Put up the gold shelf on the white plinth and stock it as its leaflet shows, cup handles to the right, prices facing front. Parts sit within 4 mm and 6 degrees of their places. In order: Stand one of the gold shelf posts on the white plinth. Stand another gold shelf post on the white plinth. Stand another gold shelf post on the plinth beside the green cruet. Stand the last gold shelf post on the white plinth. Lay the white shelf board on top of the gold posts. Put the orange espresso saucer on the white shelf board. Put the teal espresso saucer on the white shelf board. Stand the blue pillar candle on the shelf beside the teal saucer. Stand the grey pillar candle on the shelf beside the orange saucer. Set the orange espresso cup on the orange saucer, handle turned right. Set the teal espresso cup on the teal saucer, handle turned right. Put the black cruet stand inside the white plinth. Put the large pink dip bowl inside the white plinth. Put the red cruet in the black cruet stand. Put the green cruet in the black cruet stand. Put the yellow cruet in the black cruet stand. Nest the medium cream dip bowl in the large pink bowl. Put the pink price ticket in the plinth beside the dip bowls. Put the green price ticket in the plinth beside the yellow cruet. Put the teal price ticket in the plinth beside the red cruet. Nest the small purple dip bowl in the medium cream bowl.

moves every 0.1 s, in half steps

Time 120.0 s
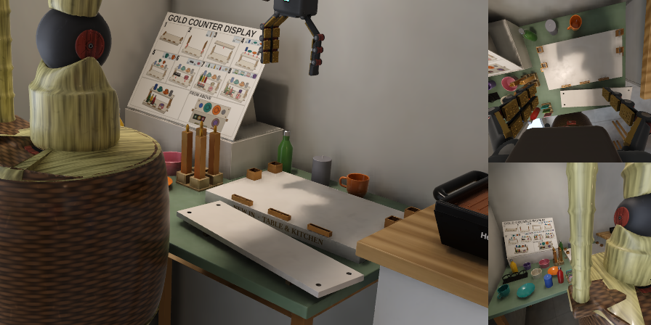C519 R530587658500600500563500423132e460463601

R499496497
B499500505
B497499516
B493497533
B490496549
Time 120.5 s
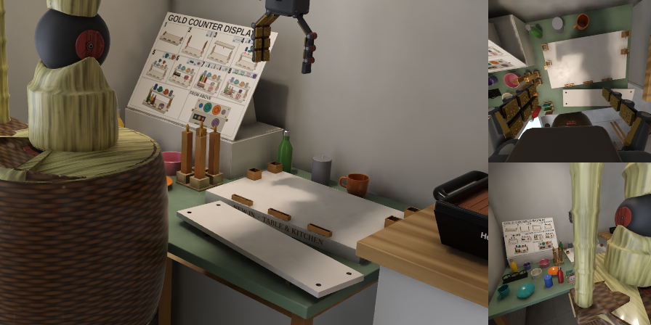C519 R524587663500600500568500427132e458463602

B487495561
B485495569
B484494573
B485494573
B486494568
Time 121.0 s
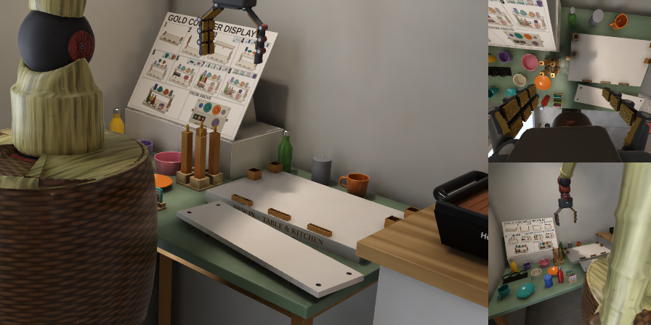C519 R497587676500600500583500444132e446463602

B488495559
B490496546
B494498530
B497499514
hold
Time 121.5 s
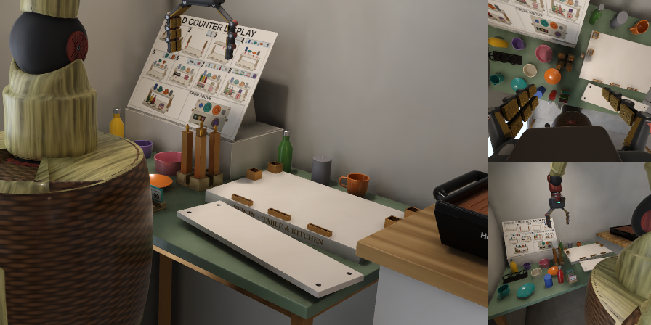C519 R479587682501600500590499456132e439463602

hold
hold
hold
hold
hold
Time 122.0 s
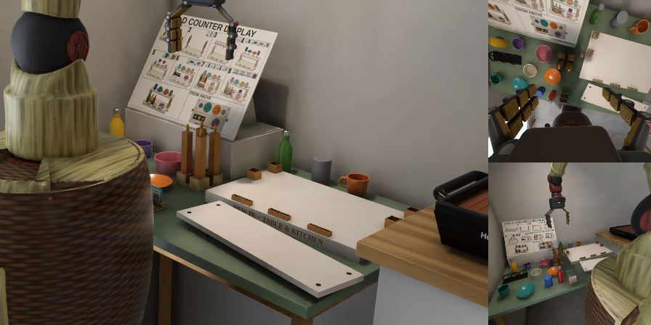C519 R479587682500600500590500456132e439463601

hold
R502516504500512500460
R506536510500526500460
R506566513500534500460
R508584514502534501500
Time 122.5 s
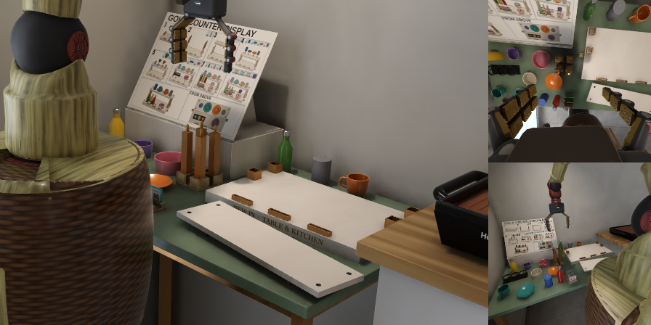C519 R480597684500600499580500440131e442465607

R505598507502524501500
R503596502502514501460
R501576498501506498460
R501550498501502498460
R499522497503500499460
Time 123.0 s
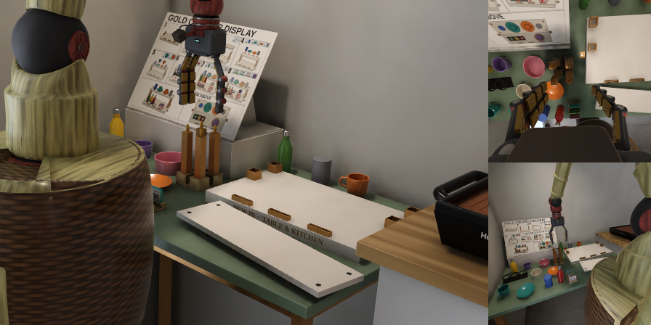C519 R481616686500600499574499433096e447474618

R500506496503500499460
R502496497503500499460
R501496498500498500460
R501498498500498500461
R501498498500500500500
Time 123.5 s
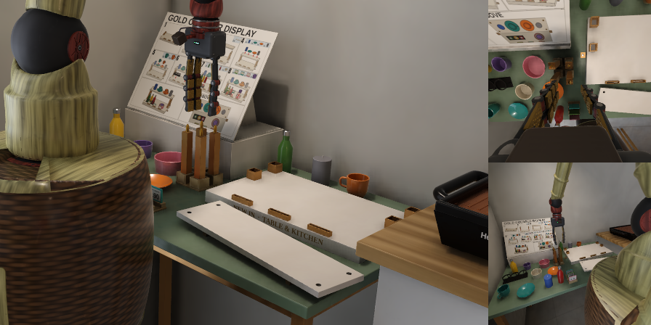C519 R481617686500600500575500433046e448474618

hold
hold
hold
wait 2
R500496496
R500494496
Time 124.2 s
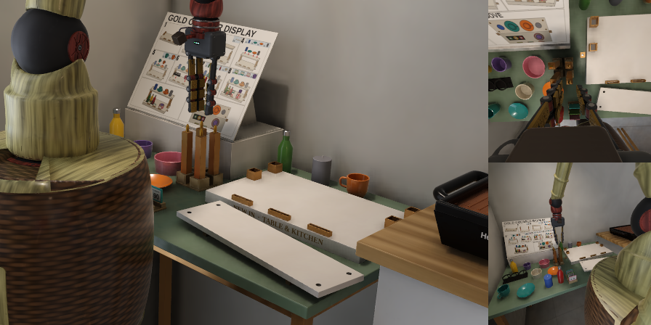C519 R481617685500600500574500433030e448474618

hold
hold
hold
R499518497500502500500
R499538497500504500500
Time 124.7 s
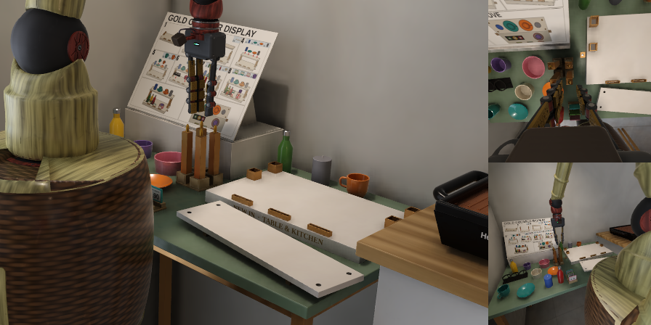C519 R481619685500600500574500432030e448475618

R499550495
R501548498500502500500
R500546496
R499544497
R499538497
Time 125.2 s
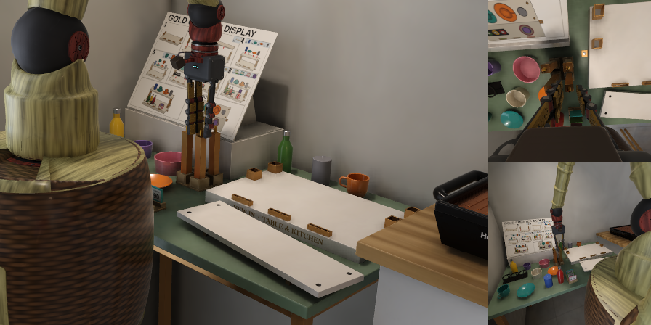C519 R481632685500600499573500431030e451481625

R499532497
R500518496
hold
R501496498
hold
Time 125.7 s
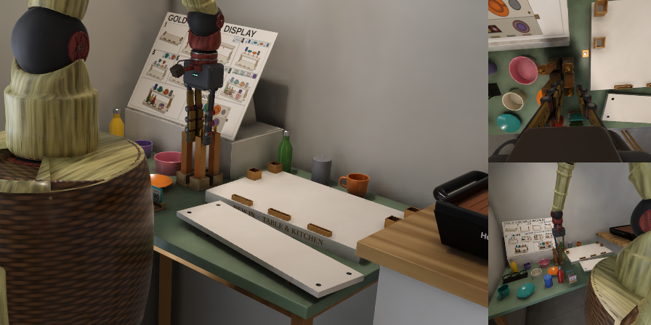C519 R481636685500600500573500431030e452484627

R501498498502500501479
hold
hold
hold
hold
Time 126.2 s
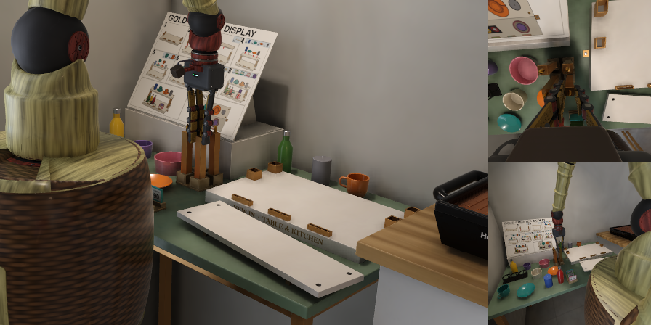C519 R481636685500600500573500431020e452484627

hold
hold
hold
hold
hold
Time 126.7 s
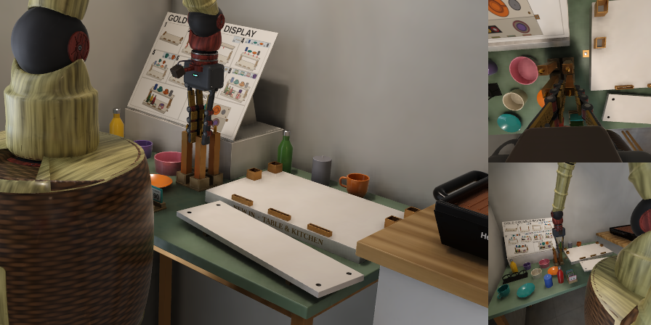C519 R481636685500600500573500431019e452484627

R499476497
R502456497
R505440496
R513442489
R541444482
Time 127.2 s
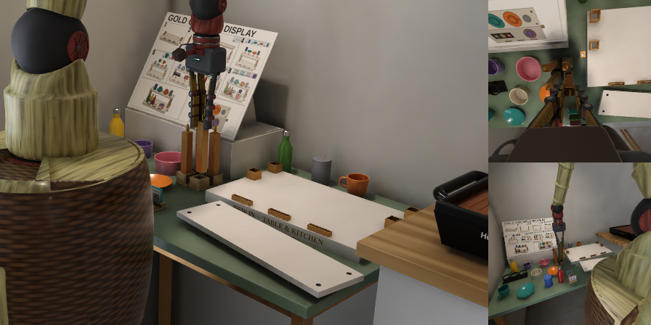C519 R482626685500600500573500431019e450478622

R571452470
R601462458
R618474449
R626482447
R629486446499498497500
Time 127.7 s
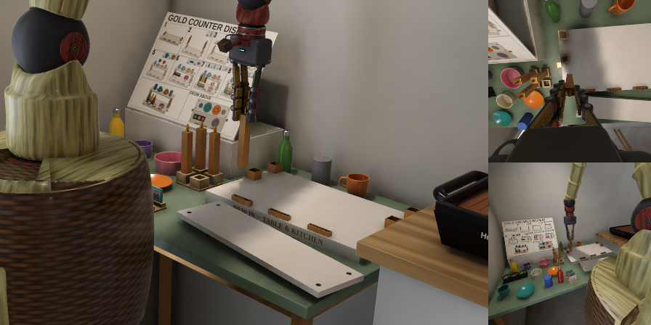C519 R507618675499600501573501431019e460477614

R627490445
R627490445
R629490446
R629490446
R627490445
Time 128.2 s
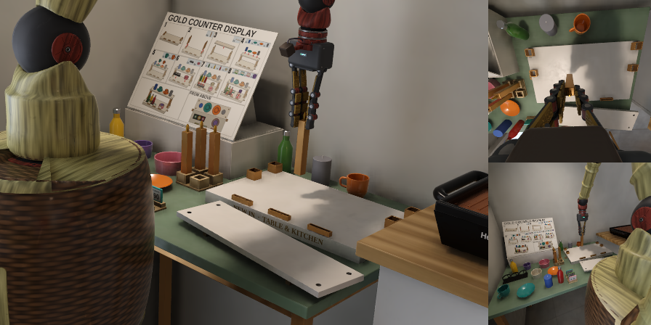C519 R543616660499600500573501432019e476482609

R627488445499498497500
R626490447
R626490447
R625490448
R625488448
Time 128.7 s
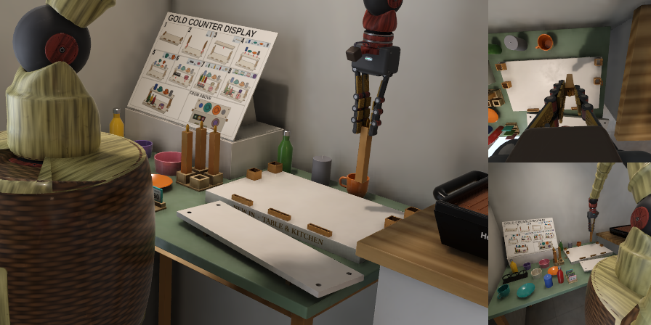C519 R577614647499600500574501433019e494492604

R623490449499498497500
R614492451
R593500460
R568508471
R537518485
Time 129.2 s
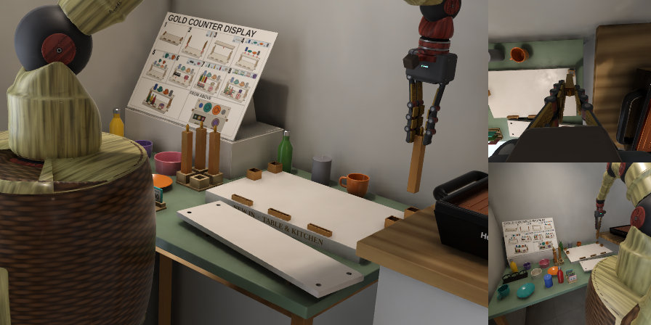C519 R602614637499600500574501433019e510507600

R513520494
R500512500
hold
hold
hold
R497498498
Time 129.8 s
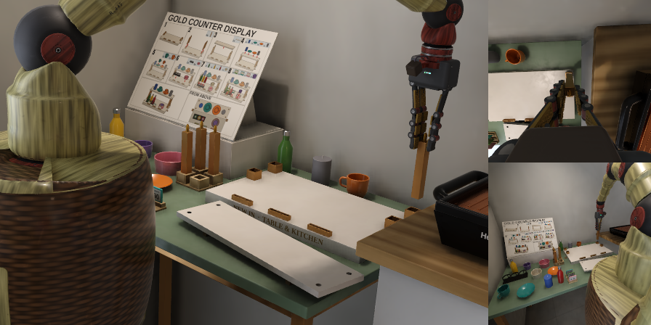C519 R603617636500600500574500433019e511510600

hold
R494496499
R493496500
hold
hold
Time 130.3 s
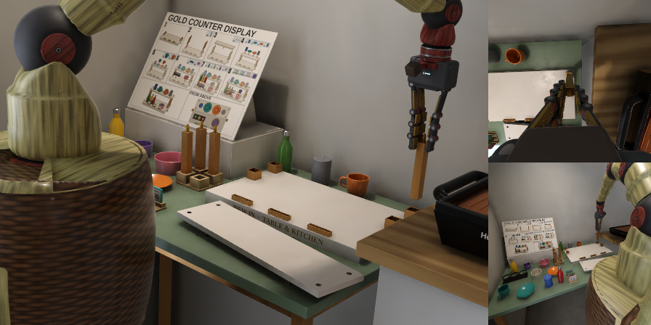C519 R603618637500600500574500433019e511509600

R497494498
hold
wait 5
R495510497
R493524496
R493532496
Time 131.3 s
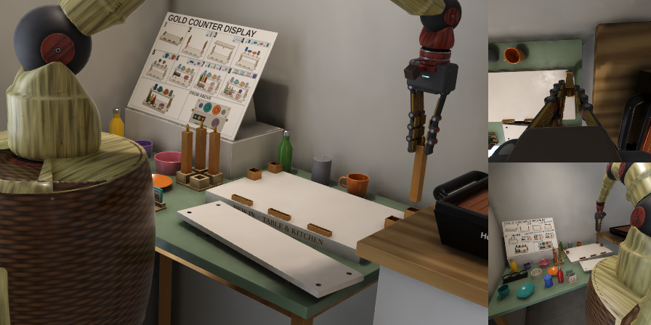C519 R602620636500600500574500433019e511510600

R497526498
R496526500
R496526500
R497528498
R498524499
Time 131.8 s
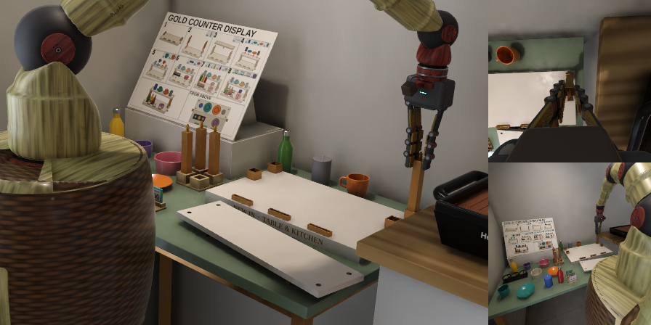C519 R602628636500600500574500433019e513514601

R497514498
hold
hold
R497504498500500500511
hold
hold
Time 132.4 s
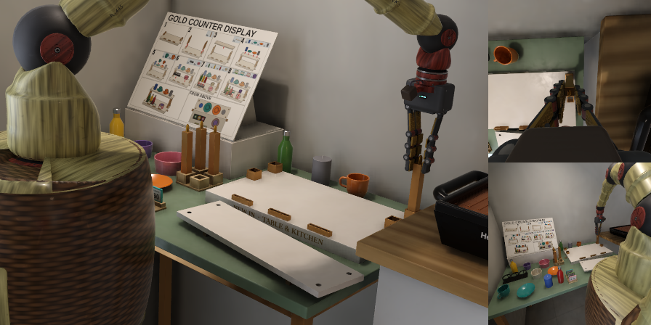C519 R602630636500600500574500433019e514515601

hold
hold
hold
hold
R496492500
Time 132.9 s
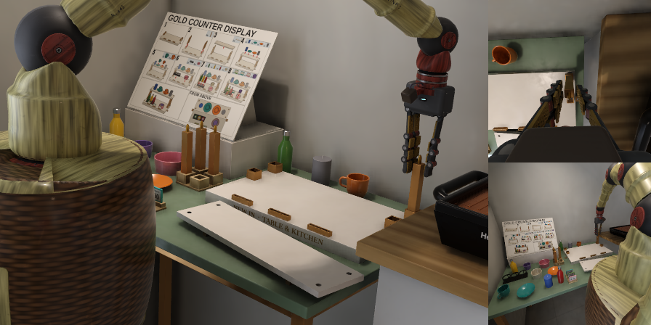C519 R602631636500600500574500433030e513515601

hold
hold
hold
hold
hold
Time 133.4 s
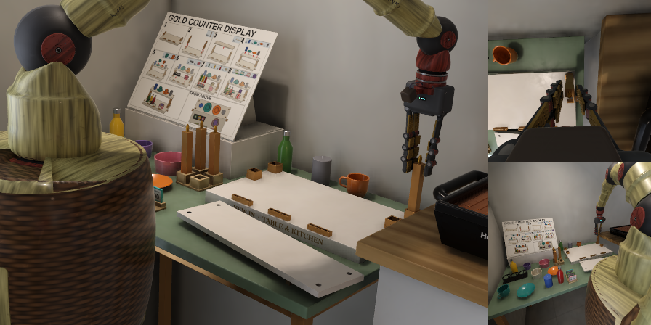C519 R602631636500600500574500433030e513515601

R497494498
hold
R498494499
hold
hold
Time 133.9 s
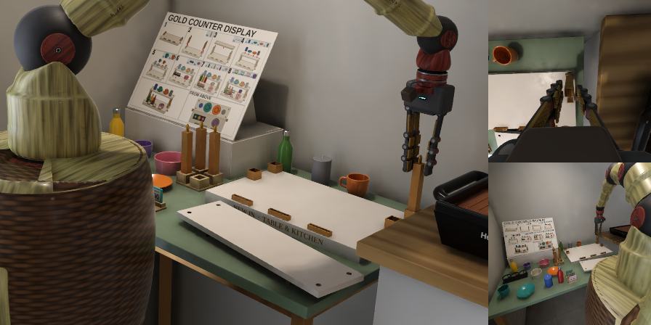C519 R602630636500600500574500433030e513515601

hold
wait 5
R496474500
R496450500
R496430500
R491428499
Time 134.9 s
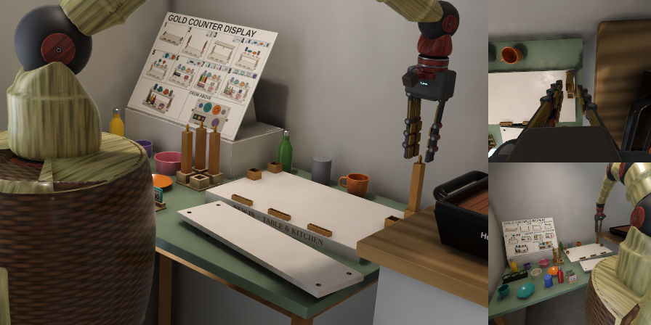C519 R602621636500600500574500433030e512511600

R476434509
R453444521
R419458536
R391468547
R374478553
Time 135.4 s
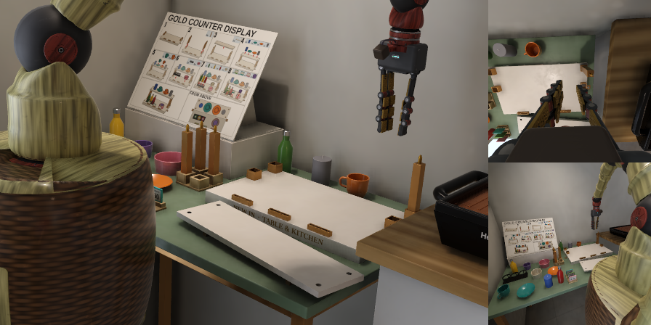C519 R584610644501600500575499433030e500496602

R370486556499502502500
R372492557
R372496557501502503500
R370494556
R370492556
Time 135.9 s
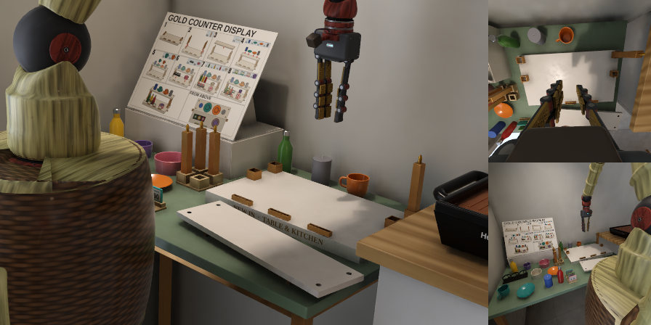C519 R551609659501600500574499432030e481483606

R369492558
R369494558
R371494559502502501500
R372494557
R369494558499502502500
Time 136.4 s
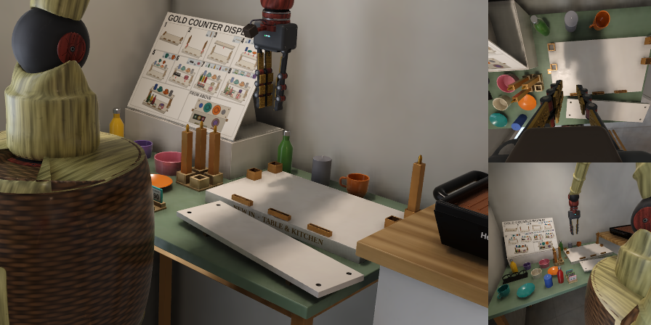C519 R518608673501600500573499432030e463475610

R369494558
R372494560
R372496557
R376498557
R384504552502502501500
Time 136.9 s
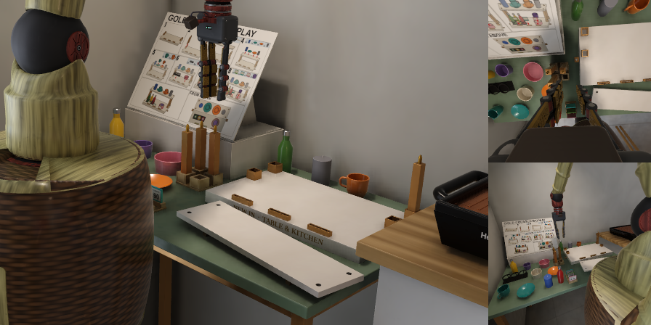C519 R485608688501600499573499431030e448473615

R403518543
R426528531
R459534518
R486532508
R500520500
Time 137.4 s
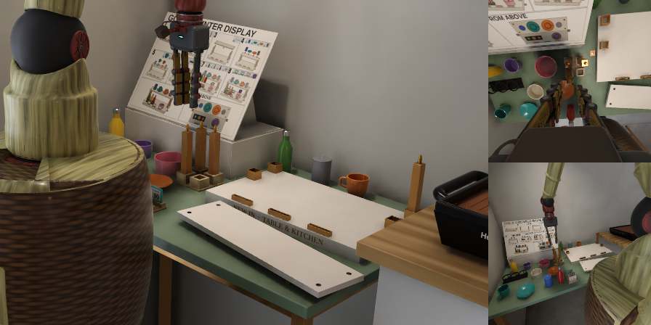C519 R471616694501600499572499431030e443475621

hold
hold
R499496497
hold
hold
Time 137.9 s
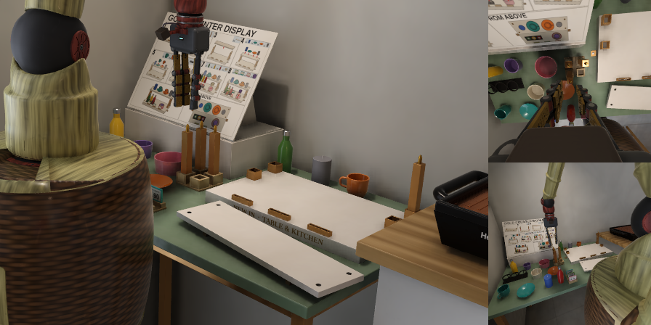C519 R471616694501600500572499431030e443476621

R504498498
hold
R504498498
R502498497
hold
hold
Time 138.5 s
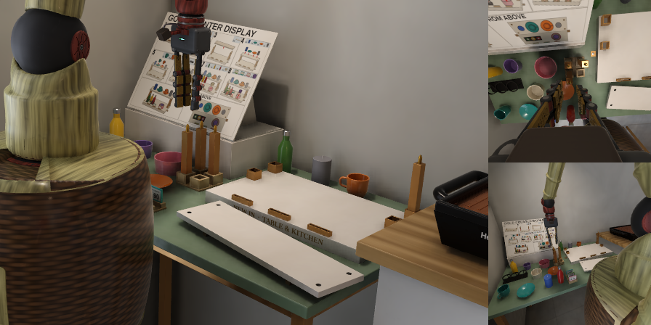C519 R472616694501600500572499431030e443476621

R500518496
R500538496
R499552495499498502500
R501548498502498501500
R499546497
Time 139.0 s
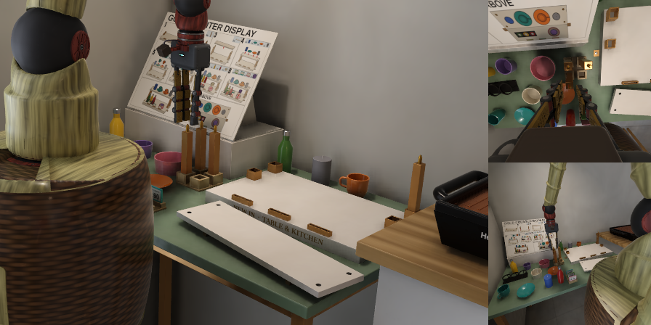C519 R472627694500600500573500431030e445481626

R500542496
R499538497
R501532498
R501520498
hold
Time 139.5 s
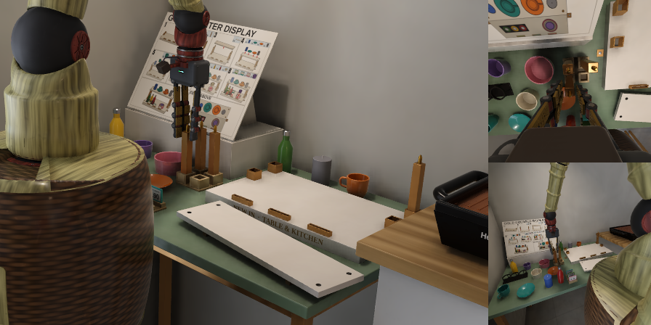C519 R472636694500600500573500431030e447486631

hold
hold
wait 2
R501496498500500500479
hold
hold
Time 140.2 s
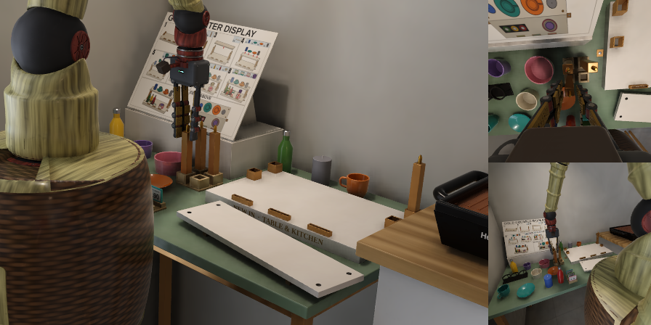C519 R472636694500600500573500431030e447486631

hold
hold
hold
hold
hold
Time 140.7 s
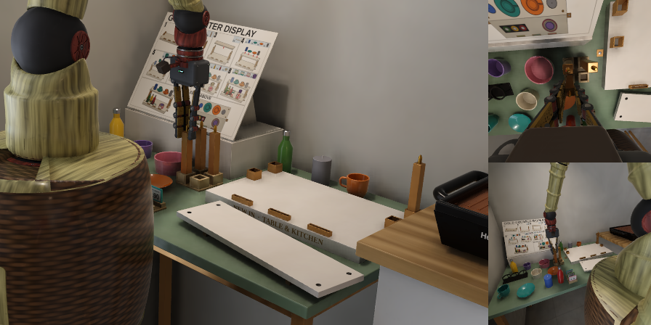C519 R472636694500600500573500431019e447486631

hold
hold
R499478497
R500458496
R505442496
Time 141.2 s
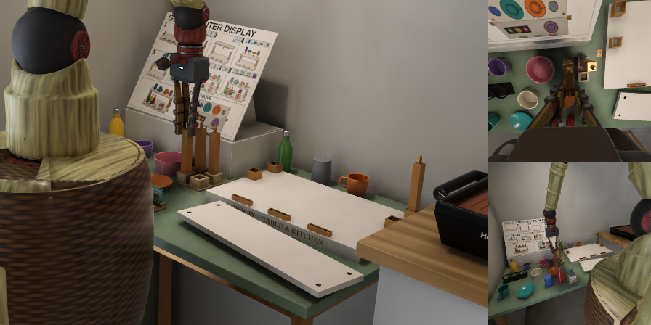C519 R472632694500600500573500431019e446483629

R511442490
R531446479
R556452463
R584462447
R602472437
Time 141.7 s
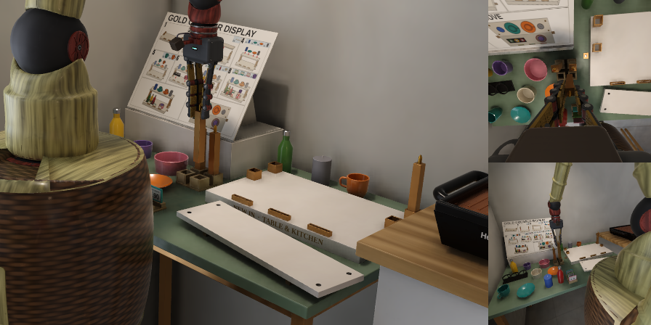C519 R482620687500600501573501431019e449477619

R611482429
R612486427498498499500
R612490427
R614490428
R614490428
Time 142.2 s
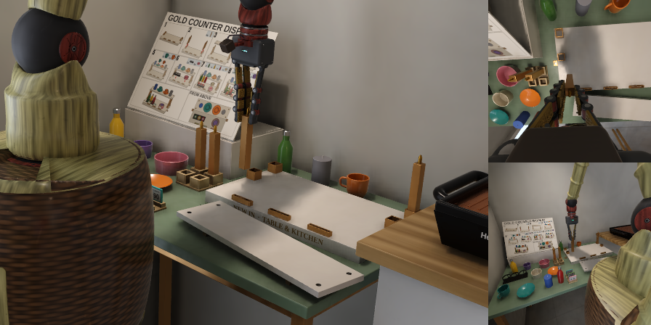C519 R511617669499600500573501432019e461476611

R614490428
R612492427499498497500
R612490427
R612490427
R613490430
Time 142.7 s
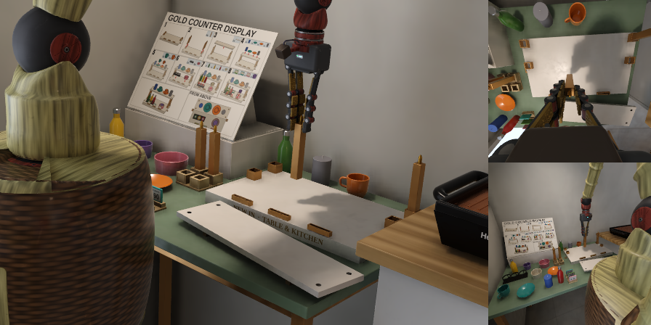C519 R541615651499600500574501432019e475479603

R613490430
R613490430
R611490429499498497500
R609492429
R605492432
